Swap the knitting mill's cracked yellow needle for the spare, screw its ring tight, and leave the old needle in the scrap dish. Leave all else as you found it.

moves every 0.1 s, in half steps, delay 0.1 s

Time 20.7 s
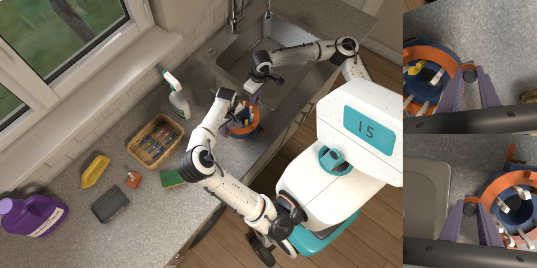C565 R532773416500600500433500426025e606712427 L499773380500600500421500438026e476680313

R500498500500412500500 L498500500500394500500e498502500
R502498500500410500500 L498500500500390500500e500500500
R502498500500410500500 L498500500500390500500e500500500
R502498500500410500500 L498500500500392500500e498502500
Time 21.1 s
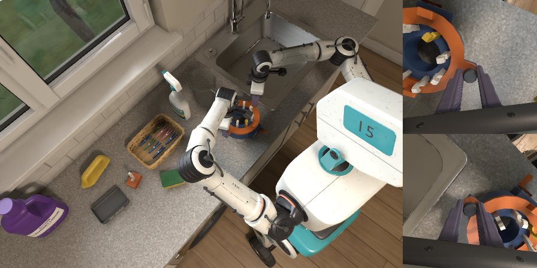C565 R532773416500600500489500401025e606712427 L499773380500600500484500401026e476680313

R502498500500410500500 L498500500500392500500e500498498
R502498500500410500500 L498500500500390500500e498502498
R502498500500410500500 L498500498500390500500e498500498
R500498500500410500500 L498500498500390502500e500498498
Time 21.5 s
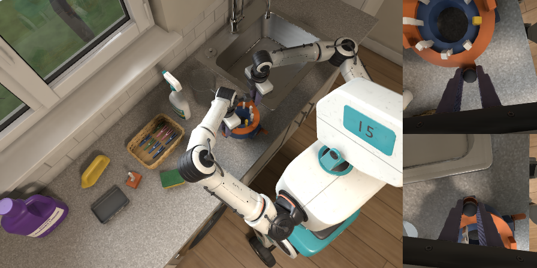C565 R532773416500600500556500417025e606714427 L499773380500600500562500422026e476680313

R502498500500410500500 L498500498500390502500e498500498
R502498500500410498500 L498500498500390502500e502496498
R502498500500410498500 L498500498500392502500e500500500
R500498500500410500500 L500500498500392502500e500498500
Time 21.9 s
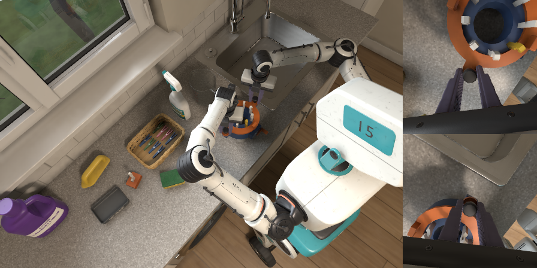C565 R532773416500600500596500472025e606715427 L499773380500600500600500495026e476680313

R500498500500410498500 L500500498500392502500e502496500
R500498500500410498500 L500500498500392502500e502498500
R500498500500410500500 L500500498500390502500e506496501
R500498500500410500500 L500500498500390502500e504498502
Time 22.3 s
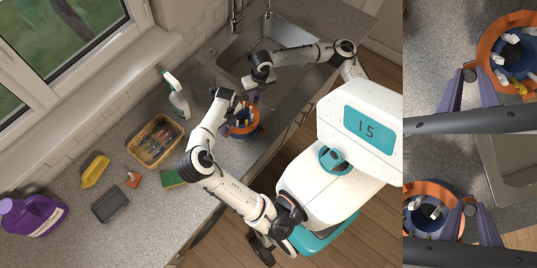C565 R532773416500600500592500540025e605716427 L498773380500600500571500570026e476680313

R500498500500410500500 L500500498500392500500e502498502
R500498500500410500500 L500500498498392500500e502498502
R500498500500410500500 L500500498498392500500e500502502
R500498500500416500500 L500500500500398500500e502500502
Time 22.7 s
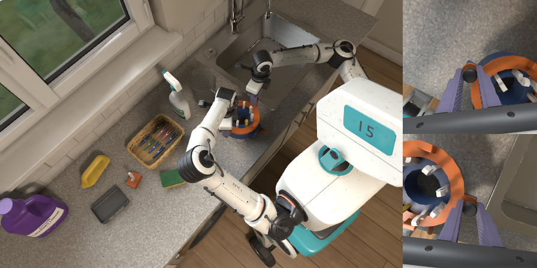C565 R532773416500600500545500589025e605717427 L498773380500600500495500600026e476680313

R500498500500448500500 L500500500500436500500
hold
hold
hold
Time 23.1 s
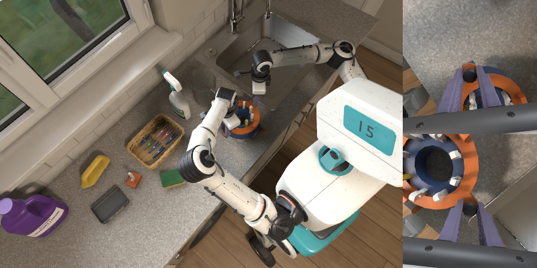C565 R532773416500600500506500600025e605718427 L498773380500600500449500586026e477679313

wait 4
R500498500500500500510 L500500500500500500510
hold
hold
hold
R500500500
